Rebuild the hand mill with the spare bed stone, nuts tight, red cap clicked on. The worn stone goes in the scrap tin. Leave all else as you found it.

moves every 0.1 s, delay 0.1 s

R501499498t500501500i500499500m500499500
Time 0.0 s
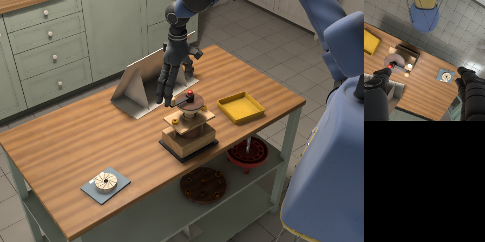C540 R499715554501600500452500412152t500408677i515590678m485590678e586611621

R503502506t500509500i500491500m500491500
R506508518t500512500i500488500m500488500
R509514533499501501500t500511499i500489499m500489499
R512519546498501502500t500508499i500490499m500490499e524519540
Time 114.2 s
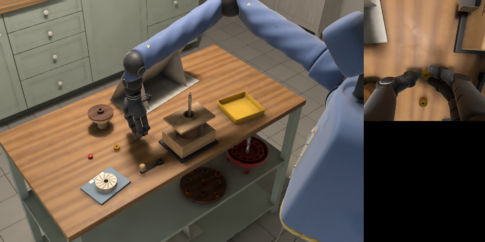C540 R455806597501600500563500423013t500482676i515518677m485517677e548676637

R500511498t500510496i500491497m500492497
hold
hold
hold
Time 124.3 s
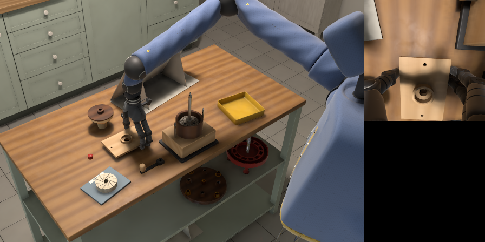C540 R455808595500600501562501422115t500431677i515568679m485568678e546674634

R501482497t500496500m500504500e503492500
R504468496499500501500i500502499e509484503
R513454489497500503500i500501499e521476512
R525448481496500505500t500501499i500499499m500499499e531473520
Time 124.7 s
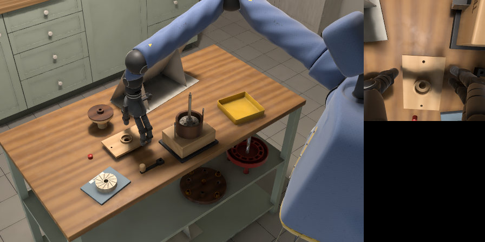C540 R455801594499600500562501422124t500426677i515572679m485572679e548669634

R534447479495500506500e540474527
R541451479494500506500t500501500e546479532
R546455483493500507500e553485537
R549457487492500507500i500501500e559490539
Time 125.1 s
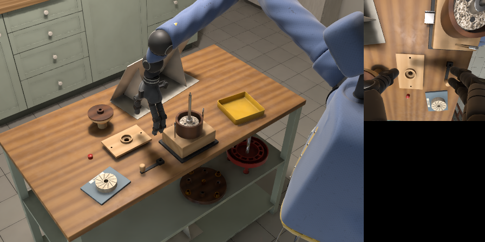C540 R471777585488599493562502422122t500427676i515571678m485571678e566656645

R552462494492499507500e565496541
R554467501492499507500e569502541
R554476509493500506500e571509540
R552484515493499505500e572515537
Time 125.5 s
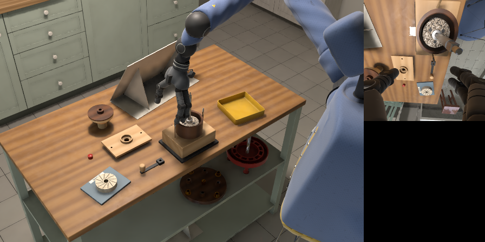C540 R493762584476596483562502422122t500427677i515572678m485571678e594652662

R547498520494499505500
R542515524495500505500
R532527521496500503500
R517530512497499502500e527529515
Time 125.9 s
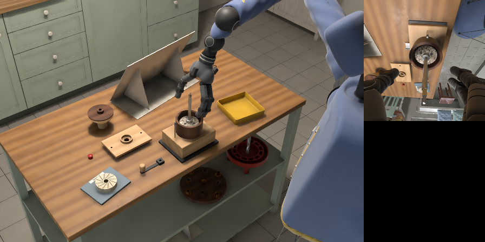C540 R513764594468592476562501422122t500427677i515572678m485571678e623662676

R505522504
R502510499
hold
hold
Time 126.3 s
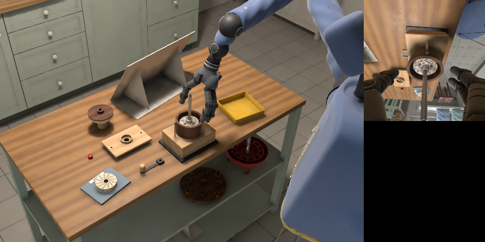C540 R515772596467591474563500422122t500427677i515572678m485571678e629670680

hold
R498507497
R495516493
R493520491
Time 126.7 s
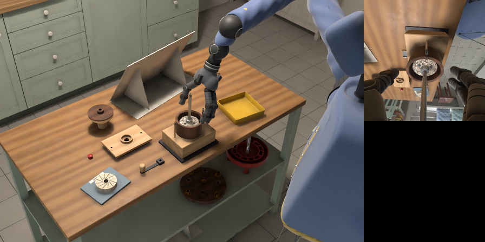C540 R515774595467591474563500422122t500427677i515572678m485571678e629670680

R493520492t500504500i500495500m500496500
R495516493t500503500i500498500
R497511495t500506501i500495501m500494501e495506501
R499504497t500499500i500499500m500498501e500503501
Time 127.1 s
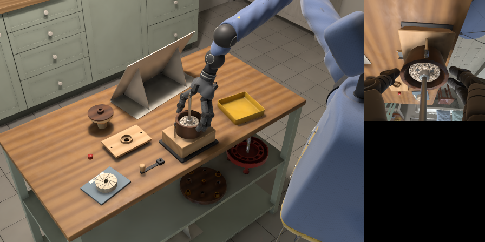C540 R512783593468591474563500422116t500430677i515569678m485568678e622674680

R500500498t500501500i500497500m500497500e503502502
Ri500499500m500501500
Ri500498500m500498500
R500499499500501500500t500505500i500496500m500495500
Ri500495500m500495500
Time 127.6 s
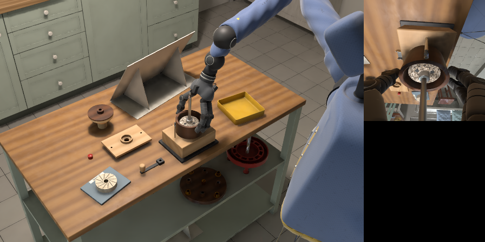C540 R512783592467591474563500422112t500431677i515566678m485566678e621674680

Ri500495500m500501500
Rt500500499i500499500m500499500
Rt500503500i500497500m500496500
Rt500507500i500495500m500493500
Rt500509501i500494501m500493501
Rt500510501i500493501m500492501
hold
Ri500493500m500492500
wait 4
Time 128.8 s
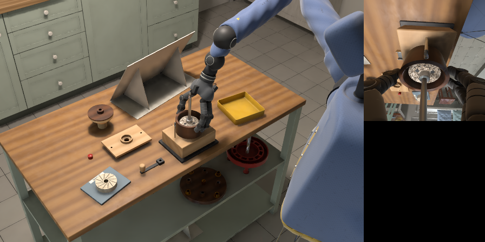C540 R511783592467591474562500422106t500434677i515563678m485563678e621674680

R500499498
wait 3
R500490498
R500479498
R500466499e511485498
R501456498e514480497
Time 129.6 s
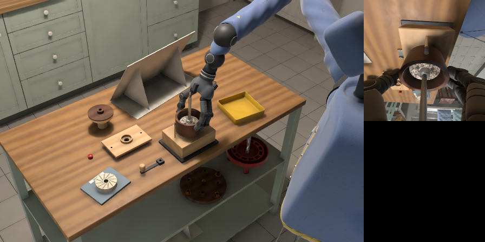C540 R511780592467591474562500422106t500434677i515563678m485563678e622673679

R501451498e514479496
R500452498e513481496
R499453498500499500500e513481495
R499453498e513481495
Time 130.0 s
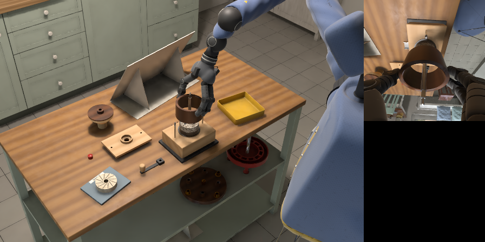C540 R512760592467591474562500422106t500434677i515563678m485563678e627663677

R500452499e512481494
R501452499e511482494
R502455500e512485495
R504460504e515489497
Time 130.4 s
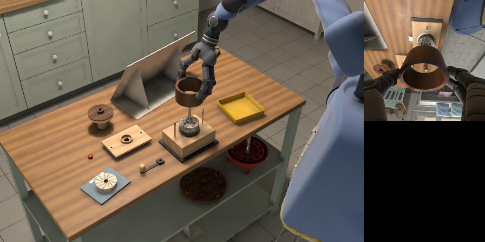C540 R512740592467591474563500422106t500434677i515563678m485563678e632654674

R514474517e527500503
R524489532e540513510
R531502544e548525514
R533512551e550531514
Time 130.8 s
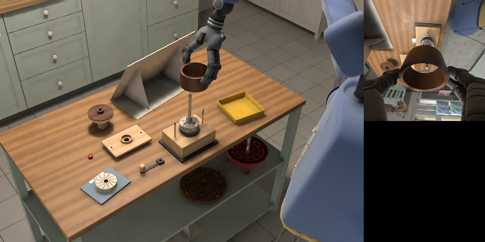C540 R516729598467591474563500422106t500434677i515562678m485563678e643653675

R531518553e548533512
R529521553e543533509
R527522553e540533507
R525524553e537532505
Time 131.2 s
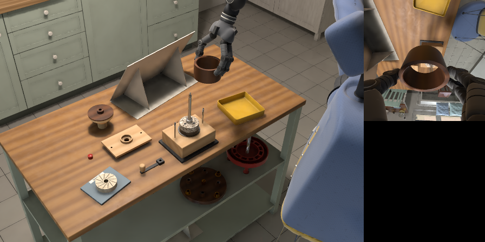C540 R531736623466590473563500422106t500434677i515562678m485563678e664666680

R524526554e533532504
R522527555501501499500e528530503
R520528556e524525501
R518528556
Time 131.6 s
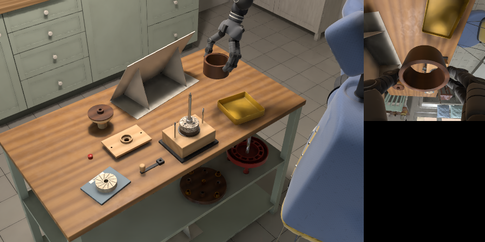C540 R541747647466590472563500422106t500434677i515562678m485563678e679680681

R516528555
R515529556
R513530556
R512531556e501510501
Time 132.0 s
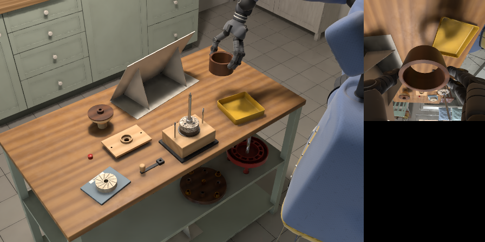C540 R548760672467590472563499422106t500434677i515562678m485563678e686689681

R510532556e499503501
R508531556e493502502
R507532555
R505533554
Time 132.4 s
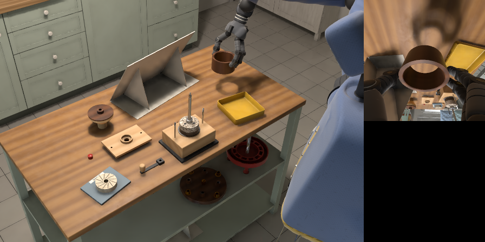C540 R553774696466590472563499422106t500434677i515562678m485563678e685691682

R503531550
R501528545
R500526538
R499524531e479511505
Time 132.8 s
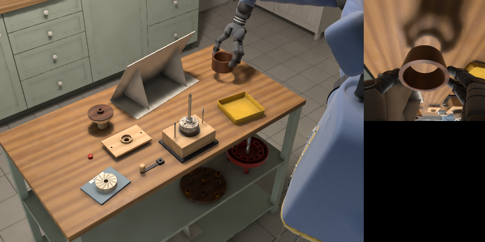C540 R554788718466590472563499422106t500434677i515562678m485563678e677692684

R499522522e483518505
R499521512
R499516504
R500511500
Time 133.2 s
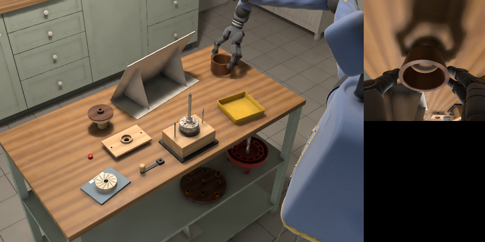C540 R554799729466590472563499422106t500434677i515562678m485563678e670697686

hold
R501502499
hold
hold
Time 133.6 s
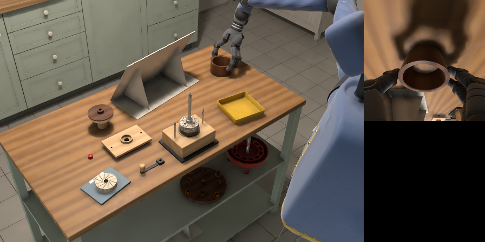C540 R553801729466590473562500422106t500434677i515562678m485563678e670698686

Rt500507500i500495500m500494500
R501500499t500502500i500498500m500498500
R501499499t500499500i500501500m500501500
Rt500498500i500502500m500502500
R501498498t500497500i500503500m500503500
R501495499t500496500i500504500m500504500
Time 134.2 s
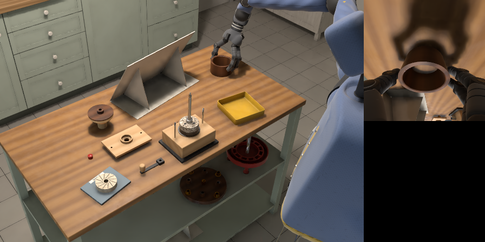C540 R554802730466590473562500422110t500432677i515564678m485565678e670698686

R505484502t500496500i500505500m500505500
R509473504t500498500
R511463502m500502500
R510457496
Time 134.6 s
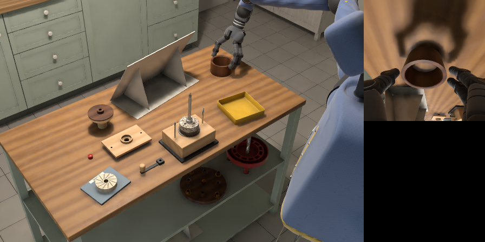C540 R556796731466590474562500422118t500428677i515569678m485569678e672697686

R504457480
R497460463t500506500i500495500m500495500e510491497
R490466451t500513500i500487500m500487500
R486472445i500487500m500487500
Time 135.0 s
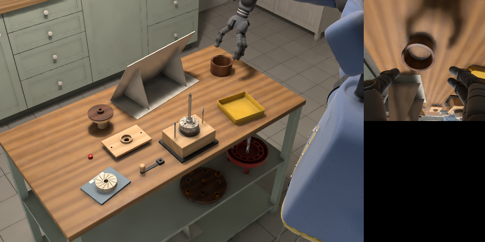C540 R557779724466590474562501422117t500430677i515568678m485569678e679694684

R484478442t500508500i500494500m500494500
R483481441t500504500i500497500m500496500
R483485440t500495500i500497500e499494499
R482487439t500496500i500498500
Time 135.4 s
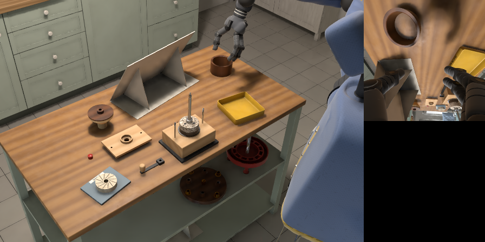C540 R551769700466591475562501422093t500442677i515557678m485558678e683694683

R481487439t500498500
R481490439t500505500i500497500m500497500
R481492439i500500501m500499500
R481493439i500498500m500498500e485492502
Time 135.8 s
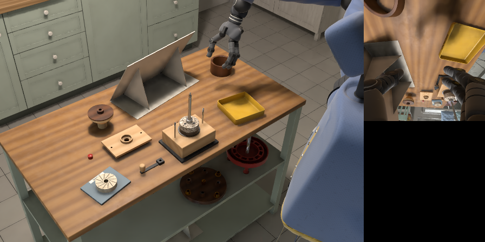C540 R543765675467591475562501422093t500439677i515555678m485555678e680691683

R480494439i500501500m500501500e481489502
R479495439e477489502
R480497439e475490502
R480499439e470489501
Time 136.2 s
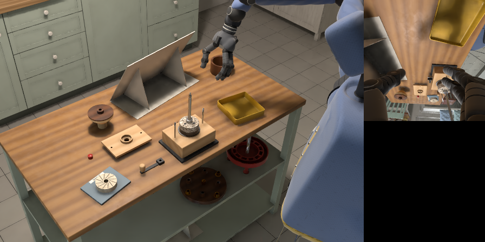C540 R534763649467591475562501422089t500443677i515555678m485555678e671686684

R480501439e467490501
R480502439e464490500
R480505439e460491499
R480509440e457492498
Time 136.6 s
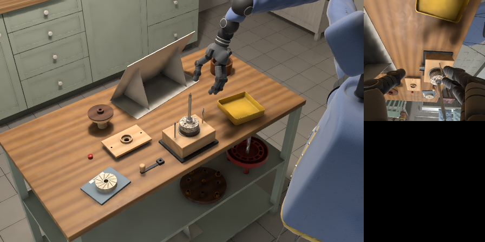C540 R526764624467591474562500422090t500443677i515555678m485555678e656680684

R481513443e456495497
R483517449e457499496
R488520463e468505498
R494520478e482509500
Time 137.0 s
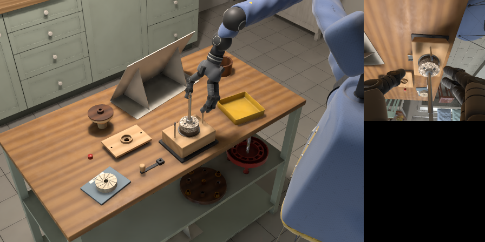C540 R517770601468591474562500422090t500443677i515555678m485555678e635676682

R499512490
R500504495
hold
R500499498
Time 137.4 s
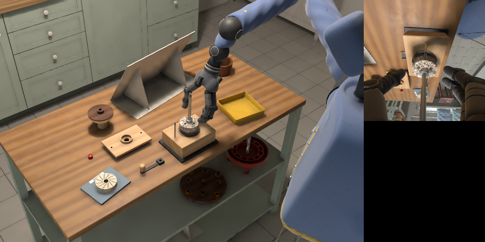C540 R516775596467591474562500422090t500443677i515555678m485555678e629677682

R500500498
R497507497
R494514495
R493519493
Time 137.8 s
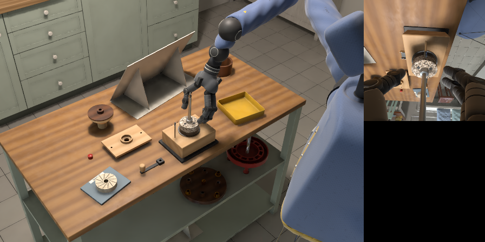C540 R515777595467591473562500422090t500443677i515555678m485555678e628678682

R493520492t500504500i500496500m500495500
R494516493t500505500
R496511495i500496500
R499505497t500506500i500495500m500495500
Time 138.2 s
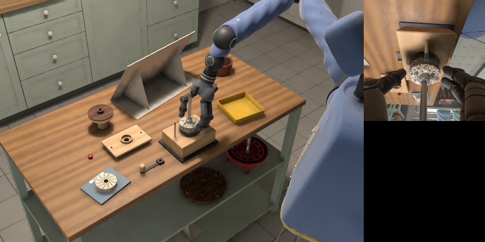C540 R512785593467591473563499422086t500445677i515553678m485553678e622682682

Rt500501500i500499500m500499500
hold
Rt500504500i500496500m500496500
Ri500495500m500495500
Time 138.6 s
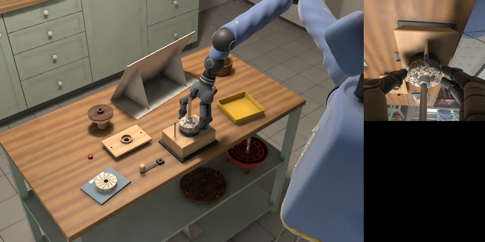C540 R511787592467591473562500422078t500449677i515550678m485549678e621683682

Rt500505500i500495500m500495500
Ri500497500m500497500
Rt500514498i500490499m500490499
Rt500523496i500483498m500483498
Rt500526494i500480497m500481497
Rt500527494i500479496m500479496
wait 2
R500489499e504494499
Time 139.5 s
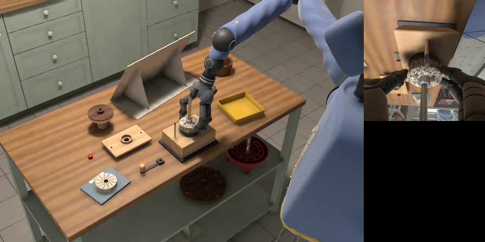C540 R511787592467591473562500422071t500453676i515546678m485546678e621683682

R500479499e507488499
R497465498e507483498
R492456498e504480496
R477455497e490479492
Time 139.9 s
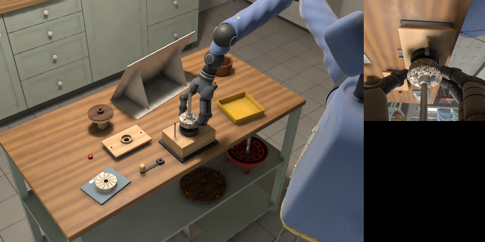C540 R511779592467591473562500422071t500453676i515546678m485546678e622678681

R460462495e474481488
R445480494e458488484
R438497494e451497483
R437510495e449503482
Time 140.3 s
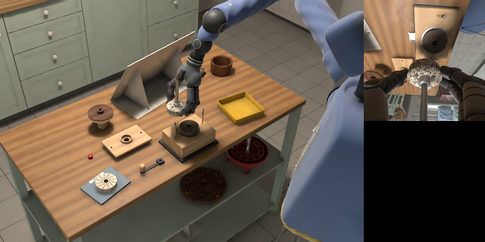C540 R495765591467591473563499422071t500453676i515546678m485546678e611670676

R439517496
R441523495501500502500
R444528495
R448533496e455521480
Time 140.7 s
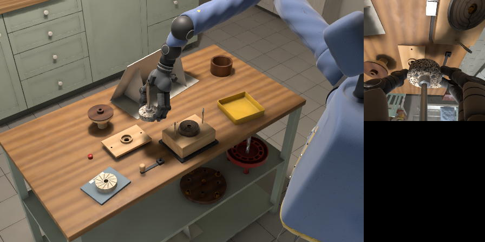C540 R468773590468591473563499422071t500453676i515546678m485546678e588673667

R454535496e460522481
R468531497e472522487
R483524498e485518494
R495512500e493512498
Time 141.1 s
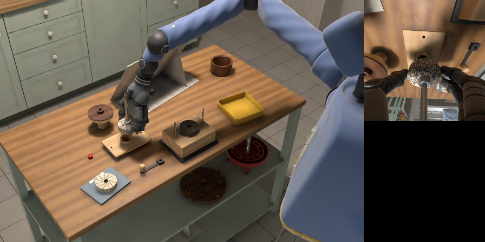C540 R448788588468591473563499422071t500453676i515546678m485546678e571681659

R500502500
hold
hold
R501507499
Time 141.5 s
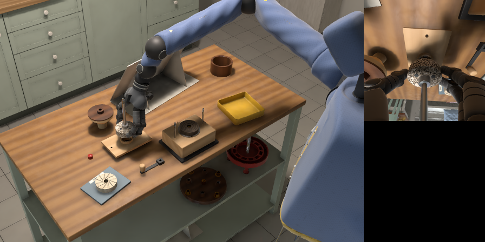C540 R446792588467591473563500422071t500453676i515546678m485546678e569683659

R502515499
R502517499
R501513499
R501510499
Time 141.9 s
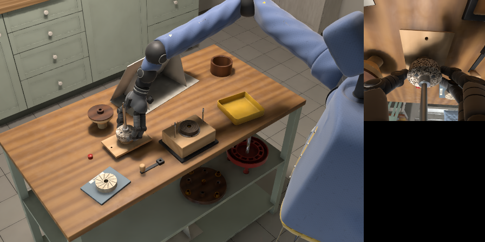C540 R446798588467591473563500422071t500453676i515546678m485546678e568687659

R501506499
R501501499
hold
hold
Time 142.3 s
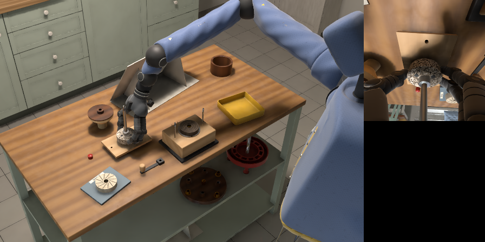C540 R446801588467590473563500422071t500453676i515546678m485546678e568689660

R501501499t500514498i500489499m500490499
Rt500499500i500500501m500499500
R501500499t500498500i500501500m500501500
Rt500498500i500503500m500503500
R501499499t500497500i500504500m500504500
R502495500t500499500i500501500m500501500
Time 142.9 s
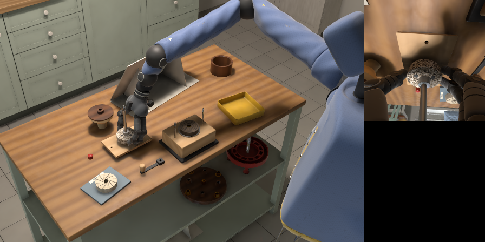C540 R447801588467590473563500422076t500450676i515548678m485548678e568690660

R506484503t500494500i500506500m500506500
R511473507501500499500t500495500e511483504
R520469514502500498500m500505500e516478506
R529471521503500496500e521477508
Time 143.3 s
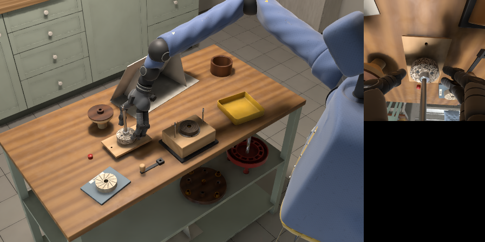C540 R450794591467591474563501422087t500444677i515554678m485553678e571686661

R540475526505500493500e524476509
R549479526507500491500e524475507
R556483519508500489500e521474504
R560486511509500488500e516474500
